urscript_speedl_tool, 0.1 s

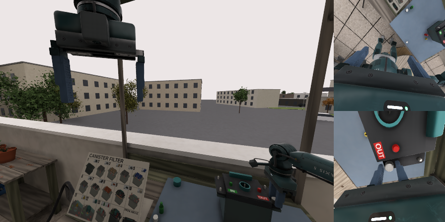R 446 424 403, 0 100 0, 31 0 95, 33. L -113 0 210, 0 100 0, 96 0 29, 110. Base. Camera 607, 0 14 99, 100 0 0

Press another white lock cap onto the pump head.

speedl(in_tool([0.016, -0.016, -0.181, 0.00, 0.00, -0.13]), a=5) # right
rq_move(165) # right
speedl(in_tool([0.000, 0.000, 0.000, 0.00, 0.00, 0.00]), a=5) # left
rq_move(0) # left
set_base([0.000, 0.000, 0.00])
